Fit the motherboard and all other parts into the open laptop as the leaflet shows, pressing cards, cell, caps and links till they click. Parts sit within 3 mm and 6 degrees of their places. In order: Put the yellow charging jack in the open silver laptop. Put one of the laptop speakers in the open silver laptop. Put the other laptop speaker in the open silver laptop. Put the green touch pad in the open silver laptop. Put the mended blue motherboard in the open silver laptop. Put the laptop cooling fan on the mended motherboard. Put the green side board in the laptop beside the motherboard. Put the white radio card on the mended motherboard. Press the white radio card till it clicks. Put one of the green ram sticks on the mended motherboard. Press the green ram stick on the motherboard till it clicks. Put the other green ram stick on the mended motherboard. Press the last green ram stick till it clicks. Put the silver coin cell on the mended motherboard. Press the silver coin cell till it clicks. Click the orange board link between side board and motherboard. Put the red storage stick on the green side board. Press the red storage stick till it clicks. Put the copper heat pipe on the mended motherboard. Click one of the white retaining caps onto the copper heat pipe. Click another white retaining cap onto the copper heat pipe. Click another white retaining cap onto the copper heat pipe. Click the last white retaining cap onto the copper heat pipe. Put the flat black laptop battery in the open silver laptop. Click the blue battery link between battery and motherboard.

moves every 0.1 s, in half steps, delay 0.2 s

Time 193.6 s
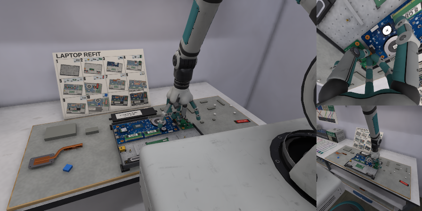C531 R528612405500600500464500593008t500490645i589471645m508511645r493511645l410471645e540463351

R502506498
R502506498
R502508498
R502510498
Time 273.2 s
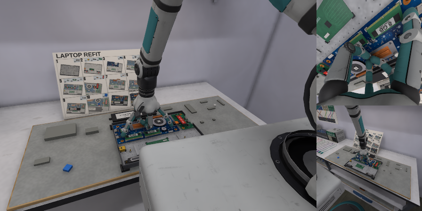C531 R495618396500600500464500593006t500489632i602467638m507508632r493509632l399467638e521469348

hold
hold
R502506498
R502504498
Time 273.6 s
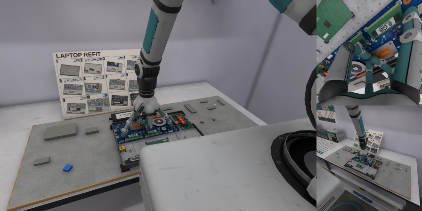C531 R495618396500600500464500593006t500488631i602467637m507508632r493509632l399467638e521470348

R502502498
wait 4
R502502498t500501499m499499499r501499499
R502498498t500500499i500500501m500499500r500499500
R502496498t500499500i500500501m500501500r500501500
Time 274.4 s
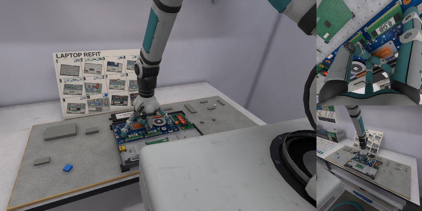C531 R495618396500600500464500593006t500488632i602467638m507508632r493509633l399467638e521469348

R502494498t500499500i499500500m501501500r499501500
R502486498t500498500i500500499m501502500r499502500
R502480498t500495501i504499496m503505500r497504500l494498496
R502478498t500495501i509497493m503506500r497505500l492497494
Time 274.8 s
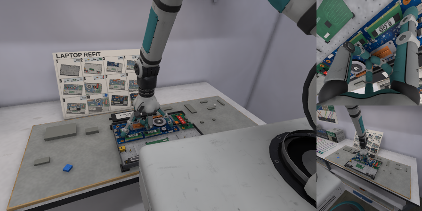C531 R495617396500600500464500593008t500488632i602467639m507508632r492510633l399467638e521469347

R502478498i510497492r498504500l491497493
R502482498l494498495
R502486498l496499496
Ri504499497l497499498
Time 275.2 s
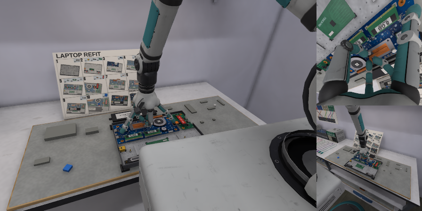C531 R495613396500600500464500593018t500483633i606465635m510514632r490514632l391465632e522466346

hold
Ri504499497
Ri504499496
hold
